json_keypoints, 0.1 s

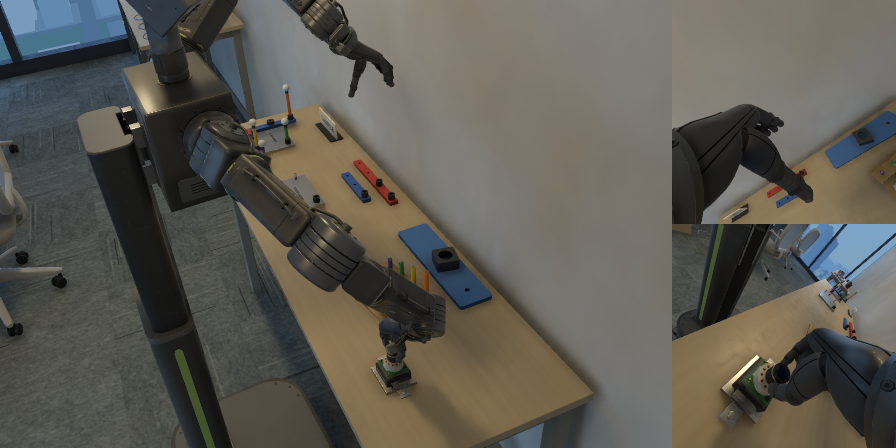R 295 -404 76, -1 1 -100, -11 99 1, 14, tips 13 20 104, 12 57 105, 5 38 53, -8 36 48, -18 35 44. L 474 -16 482, 0 0 -100, -100 0 0, 81, tips 13 10 103, 18 -89 104, 3 -90 105, -11 -90 102, -24 -88 86. Base. Camera -116 -1227 1079, 29 76 -58, 90 -42 -9
{"right": {"points": [296.4, -405.5, 195.6, 296.7, -421.2, 75.4, 292.8, -387.1, 75.8], "thumb": [12.6, 20.4, 103.8], "index": [12.4, 57.0, 105.0], "middle": [5.4, 37.8, 53.5], "ring": [-8.4, 35.9, 47.6], "little": [-18.5, 35.3, 43.5]}, "left": {"points": [474.5, -15.8, 601.6, 423.9, -15.6, 481.7, 524.5, -15.5, 481.5], "thumb": [12.7, 10.3, 103.3], "index": [17.7, -89.0, 104.3], "middle": [3.3, -89.5, 105.3], "ring": [-10.5, -90.1, 102.1], "little": [-23.6, -87.9, 85.7]}, "base": [0.0, 0.0, 0.000]}

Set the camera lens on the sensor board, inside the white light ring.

{"right": {"points": [296.4, -405.4, 195.7, 296.9, -422.6, 75.5, 292.6, -385.7, 76.0], "thumb": [2.6, 19.4, 103.8], "index": [21.4, 58.0, 105.0], "middle": [5.4, 37.8, 55.8], "ring": [-8.4, 34.9, 49.6], "little": [-18.3, 34.3, 45.1]}, "left": {"points": [474.5, -15.6, 601.6, 424.0, -15.6, 481.7, 524.6, -15.5, 481.5]}, "base": [0.0, 0.1, 0.000]}
